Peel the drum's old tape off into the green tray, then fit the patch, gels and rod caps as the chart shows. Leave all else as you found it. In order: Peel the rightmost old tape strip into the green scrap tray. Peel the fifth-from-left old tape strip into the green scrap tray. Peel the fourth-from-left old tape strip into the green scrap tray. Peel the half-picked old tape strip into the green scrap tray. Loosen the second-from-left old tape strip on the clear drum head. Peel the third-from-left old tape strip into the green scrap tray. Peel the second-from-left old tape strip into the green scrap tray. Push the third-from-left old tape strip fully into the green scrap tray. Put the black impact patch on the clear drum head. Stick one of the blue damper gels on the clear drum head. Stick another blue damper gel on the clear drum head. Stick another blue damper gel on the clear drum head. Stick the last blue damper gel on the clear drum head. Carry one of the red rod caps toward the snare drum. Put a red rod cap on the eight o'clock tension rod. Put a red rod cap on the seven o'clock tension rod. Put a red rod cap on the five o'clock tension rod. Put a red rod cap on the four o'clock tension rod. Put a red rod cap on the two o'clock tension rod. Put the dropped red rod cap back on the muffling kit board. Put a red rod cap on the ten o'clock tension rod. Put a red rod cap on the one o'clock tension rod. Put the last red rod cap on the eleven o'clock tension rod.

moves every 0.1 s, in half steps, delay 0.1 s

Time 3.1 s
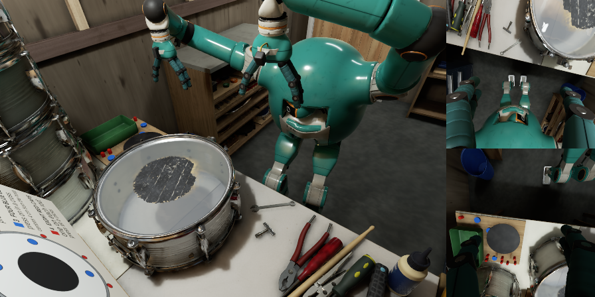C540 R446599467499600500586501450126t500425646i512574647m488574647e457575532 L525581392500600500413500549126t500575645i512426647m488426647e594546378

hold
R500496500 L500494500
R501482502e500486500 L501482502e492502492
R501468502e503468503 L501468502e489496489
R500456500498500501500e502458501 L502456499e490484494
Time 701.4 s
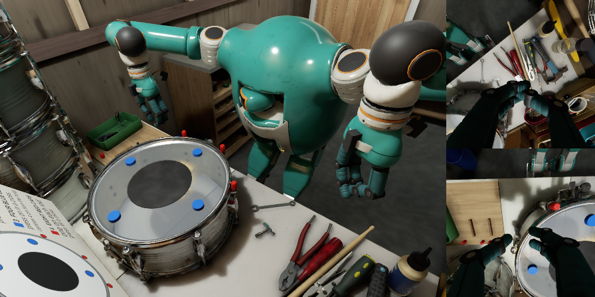C540 R438608416501600500575499434026t500478646i512521647m488521647e411559486 L552593324499600500520500402000t500499639i512507641m488500645e625550334

R384508515501564502500
R386510515501564502500
R395522510501560502500
R407540501501552502500
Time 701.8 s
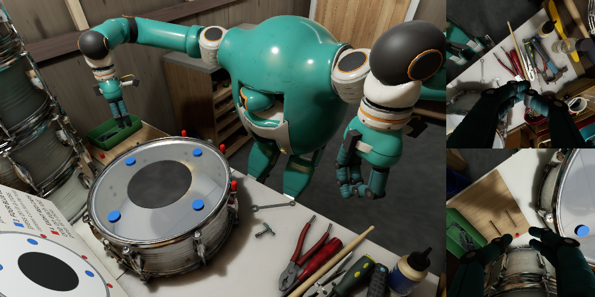C540 R412609420501600500535500406026t500478646i512521647m488521647e413559495 L552593324500600500520500402000t500499639i512507641m488500645e625550334

R428574487501530502500
R448604477
R469612477
R485602481e493538481
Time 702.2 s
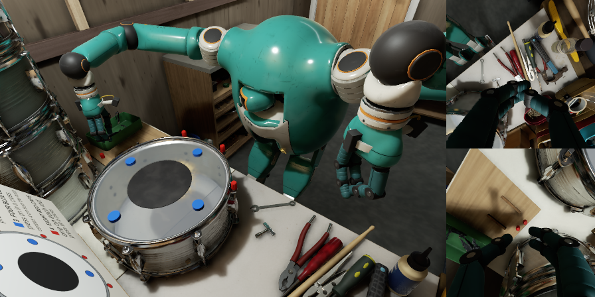C540 R395624418501600501511501401026t500478646i512521647m488521647e411565491 L552593324500600500520500402000t500499639i512507641m488500645e625550334

R495578489e496524487
R499550496498500501500
R499522498
hold
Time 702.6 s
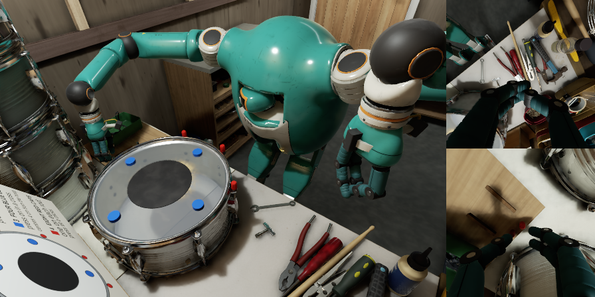C540 R393641415500600500511500401026t500478646i512521647m488521647e410571488 L552593324499600499520500402000t500499639i512507641m488500645e625550334

R502500499
hold
R500500500
hold
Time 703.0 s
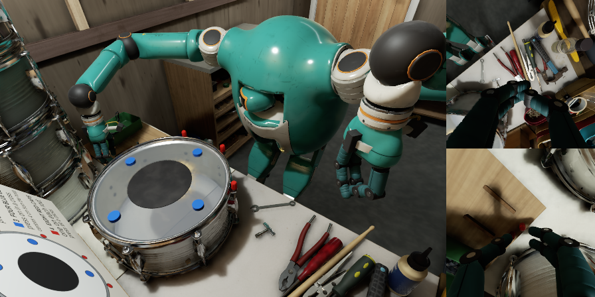C540 R393643416500600500511500401026t500478646i512521647m488521647e410572488 L552593324500600500520500402000t500499639i512507641m488500645e624550334

hold
R500512500500504500500
R500522500500510500500
R500528500500512500500
R500530500500510500500
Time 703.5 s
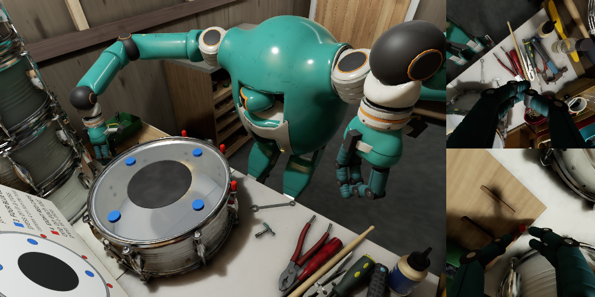C540 R393645415500600500508500400026t500478646i512521647m488521647e410573488 L552593324500600500520500402000t500499639i512507641m488500645e624550334

R500528500500506500500
R499524498
R500522500
R500522500
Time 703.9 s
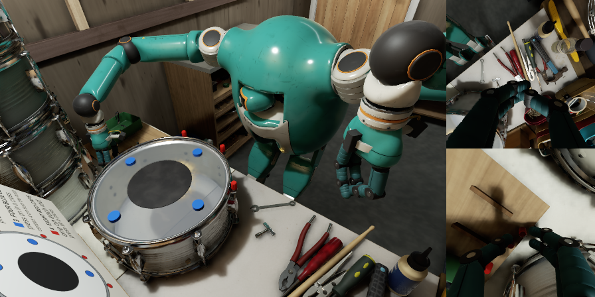C540 R393651415500600500503500400026t500478646i512521647m488521647e410576487 L552593324500600500520500402000t500499639i512507641m488500645e625550334

R500514500
hold
hold
hold
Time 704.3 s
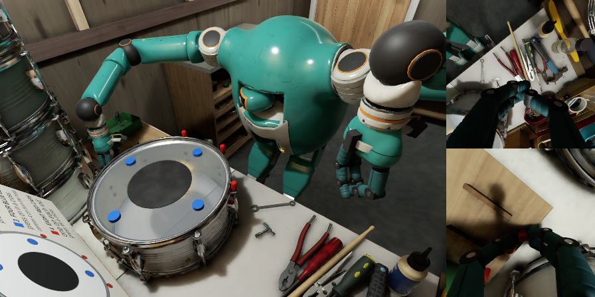C540 R393654415500600500503500400026t500478646i512521647m488521647e410577487 L552593324500600500520500402000t500499639i512507641m488500645e625550334

hold
Rt500505500i500495500m500495500
R499500498
Rt500505500i500495500m500495500
Rt500505500i500495500m500495500
Rt500505500i500495500m500495500
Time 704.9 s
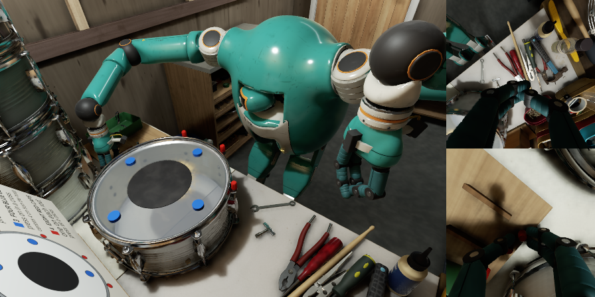C540 R393654415500600500503500400017t500483645i512516647m488517647e410577487 L552593324500600500520500402000t500499639i512507641m488500645e625550334

Rt500505500i500495500m500495500
Rt500505500i500495500m500495500
Rt500505500i500494500m500495500
Rt500501500i500499500m500499500
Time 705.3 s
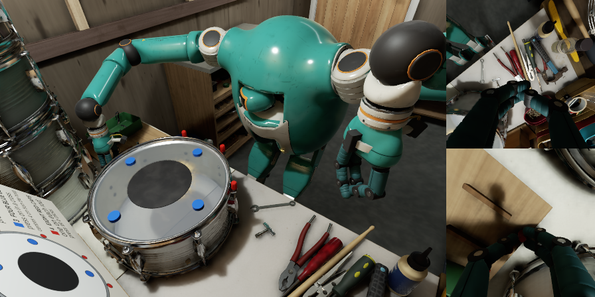C540 R393654415500600500503500400007t500488646i512511647m488512647e410577487 L552593324500600500520500402000t500499639i512507641m488500645e624550334

R500500500t500504498i500497498m500496498
Rt500509496i500494497m500493497
Rt500512494i500491496m500491496
Rt500511495i500492497
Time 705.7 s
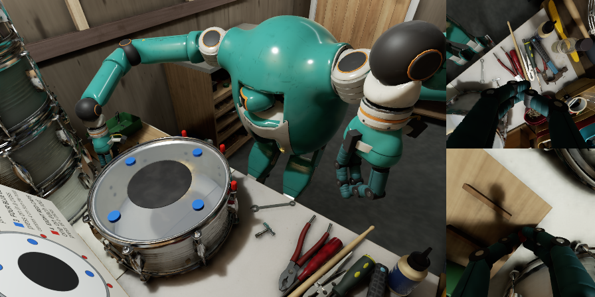C540 R393654415500600500503500400004t500489646i512510647m488510647e410577487 L552593324500600500520500402000t500499639i512507641m488500645e624550334

Rm500491496
R500496500i500492497
R500482500i500491496m500495498
R500462500
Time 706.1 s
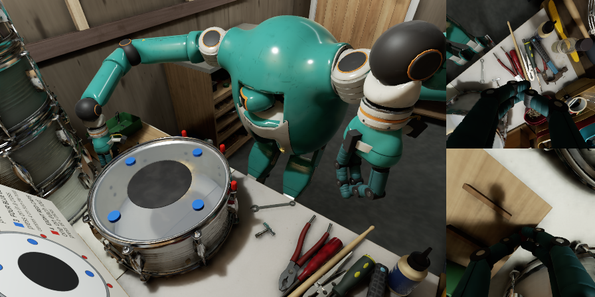C540 R393654415500600500503500400000t500492644i512510647m488507645e410577487 L552593324500600500520500402000t500499639i512507641m488500645e624550334

R502436501
R506412507
R512394513
R520382519
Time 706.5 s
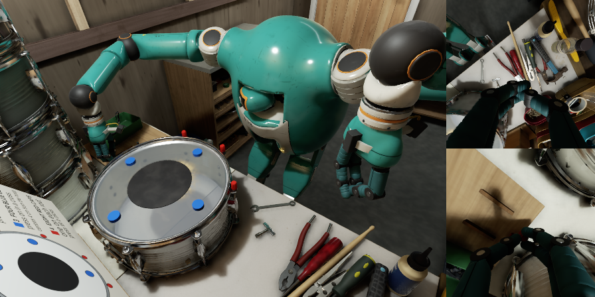C540 R394640416500600500503500400000t500493644i512509646m488507645e410571489 L552593324500600500520500402000t500499639i512507641m488500645e624550334

R534382511502498499500e507448519
R549392497502492499500
R570428468501476498500
R587464441499460498500
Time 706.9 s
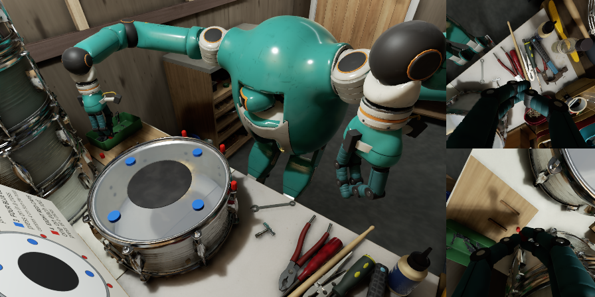C540 R401615418499600500505500400000t500492644i512510646m488506645e412561492 L552593325500600500520500402000t500499639i512507641m488500645e624550334

R587492432500456500500t500507497m500497499
R577504439500464500500
R555514458501480498500
R535518476
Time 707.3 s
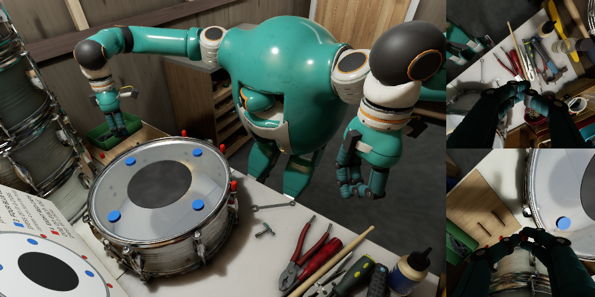C540 R419611405499600500534500406000t500492644i512511647m488506645e409564479 L552593324500600500520500402000t500499639i512507641m488500645e624550334

R518514491500498500500i500489496m500498500
hold
hold
hold
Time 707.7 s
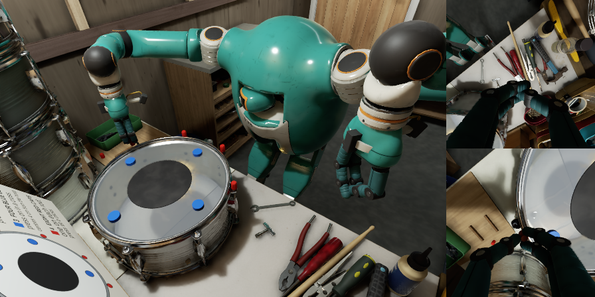C540 R424614402500600500537500407000t500492644i512511647m488506645e409565475 L552593324500600500520500402000t500499639i512507641m488500645e624550334

hold
R502500506495502497500
R501502512492500494500
R503502518489500491500
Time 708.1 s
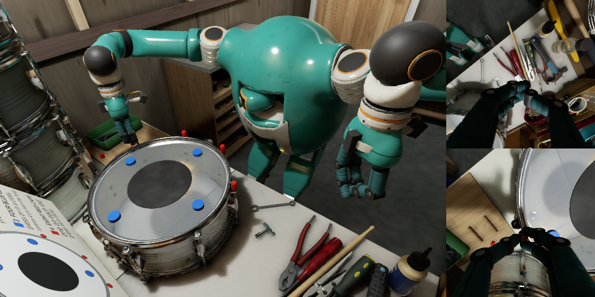C540 R424614403502600497537497407000t500492644i512511647m488506646e409565478 L552593324500600500520500402000t500499639i512507641m488500645e624550334

R503504520487500489500
R503502518487500491500
R502502514490500492500
R502504508
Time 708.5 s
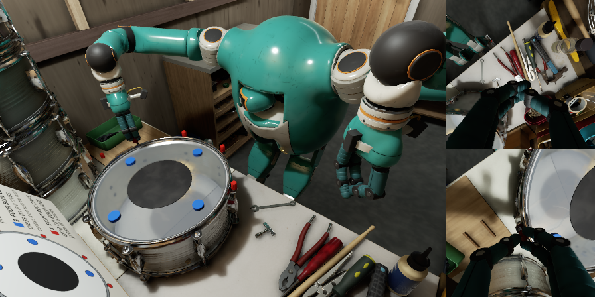C540 R425614406508599489536487408000t500492644i512511647m488506646e410564486 L552593324500600500520500402000t500499639i512507641m488500645e624550334

R501508504i500488495m500499500
R500508500
R500508500
R500508500
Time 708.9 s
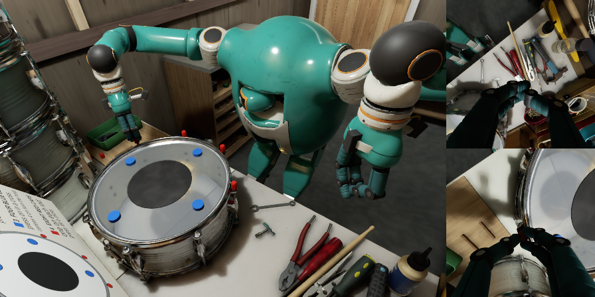C540 R425616407509599488536485408000t500492644i512511647m488506646e410564489 L552593324500600500520500402000t500499639i512507641m488500645e624550334

R500506500
hold
hold
hold
R500502500t500514493i500480490m500493497
